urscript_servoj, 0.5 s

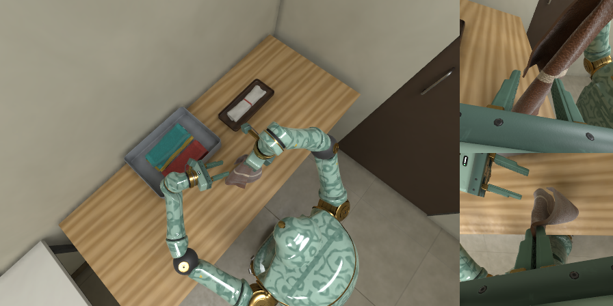R joints 162 17 -79 62 -121 152 -11, 516 -86 411, 18 20 -96, 17 -97 -17, 3. L joints 126 20 -78 61 -51 94 -81, 599 -24 283, -37 -87 -32, -93 33 19, 45. Torso joints 89. Base. Camera 393 121 1180, 24 -22 -94, -72 -69 -2
servoj([2.8240, 0.2976, -1.3785, 1.0830, -2.1109, 2.6543, -0.1995]) # right
rq_move(248) # right
servoj([2.1918, 0.3467, -1.3531, 1.0716, -0.8869, 1.6414, -1.4154]) # left
rq_move(150) # left
set_torso([0.089])
set_base([0.000, 0.000, 0.0000])

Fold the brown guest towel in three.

servoj([2.8237, 0.2979, -1.3780, 1.0830, -2.1104, 2.6537, -0.2014]) # right
rq_move(255) # right
